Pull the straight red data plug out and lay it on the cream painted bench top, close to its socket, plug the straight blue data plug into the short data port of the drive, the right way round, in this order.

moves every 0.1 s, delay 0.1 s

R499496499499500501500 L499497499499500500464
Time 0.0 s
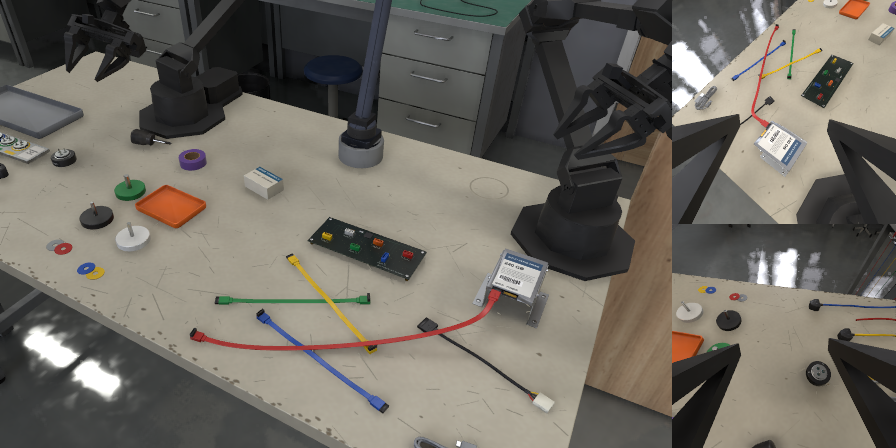C539 R377620505466564431407489536066 L581599410430570486497516599066

L498498498498502499500
L496498495496504496500
L492503492493509491500
L488510488490514485500
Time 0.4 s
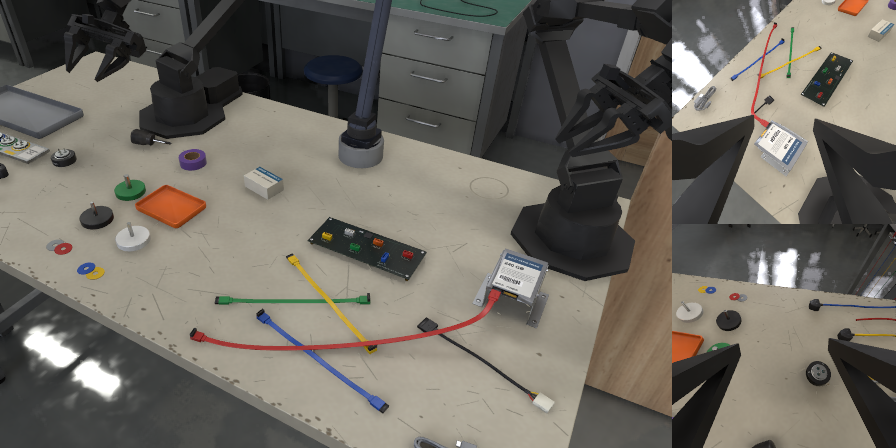C539 R377620505466564431407489536066 L580600410432572488501518598036

L484517486487520480500
L482523485484525475500
L482527485482529474500
L483530487480531474500
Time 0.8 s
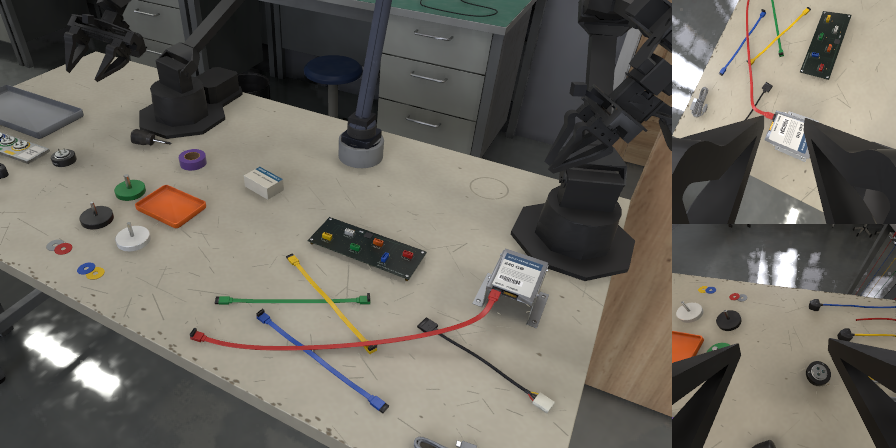C539 R377620505466564431407489536066 L575609406450586493532527591030

L485529488479533475500
L487528489478534477500
L489528489478535478500
L491527489478535480500
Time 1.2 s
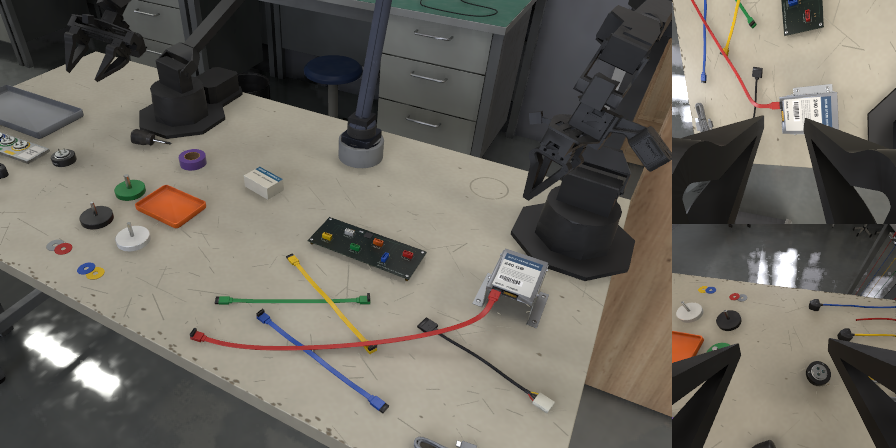C539 R377620505466564431407489536066 L570618403471595487571531564030

L491526490479536482500
L491525491479537484500
L491524492479537485500
L491523492478538487500
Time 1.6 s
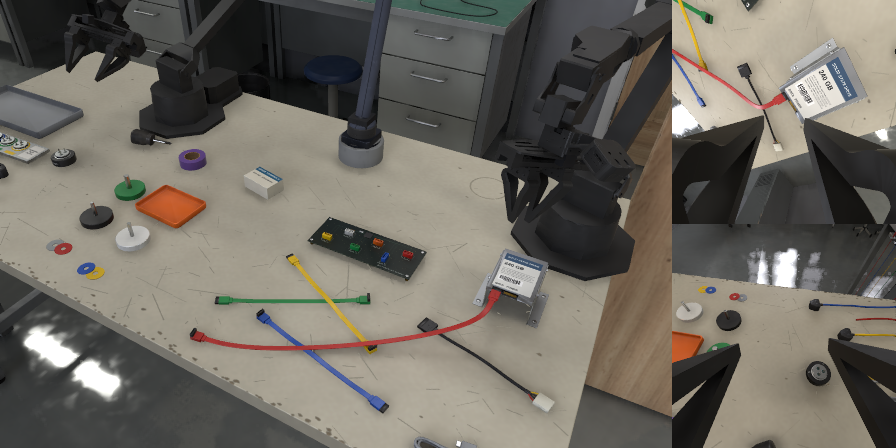C539 R377620505466564431407489536066 L568627401482595474595524522030

L492522492478539488500
L493521493479539490500
L494520494480537491500
L494517495482534493500
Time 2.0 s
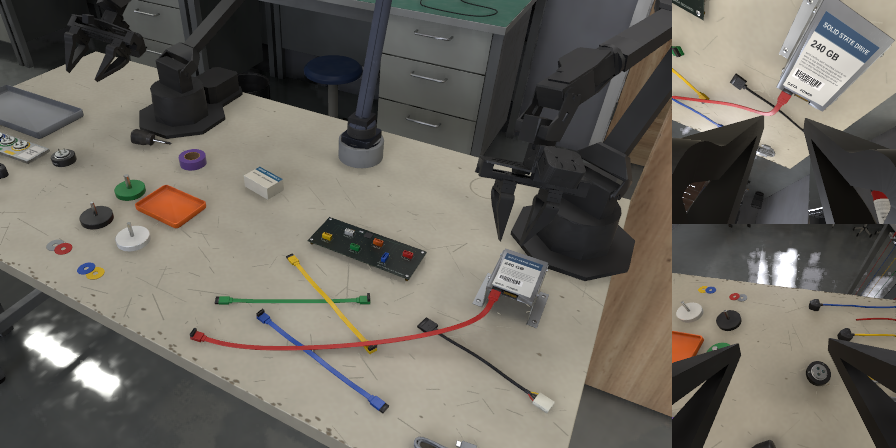C539 R377620505466564431407489536066 L566635399480590462596510474030

L495512495485527495500
L497508496489520497500
L498504496493512499500
hold
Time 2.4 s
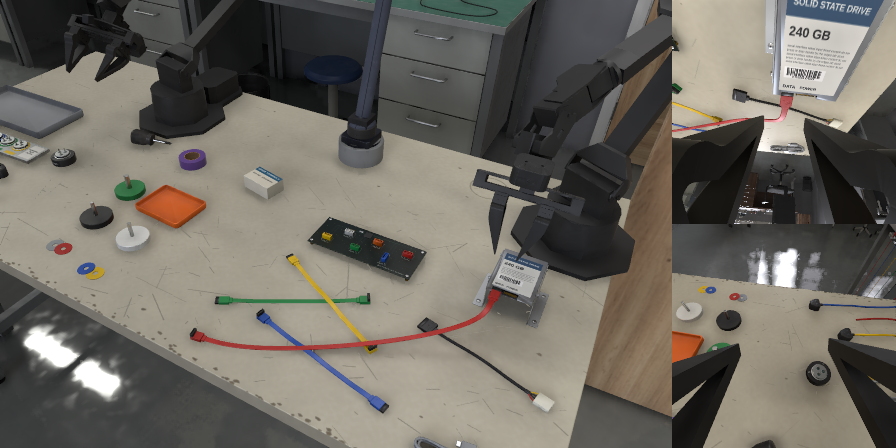C539 R377620505466564431407489536066 L565639398475586456586500449030

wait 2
L499497498
L498501496499501500500
L497506493
L495515489500500499500
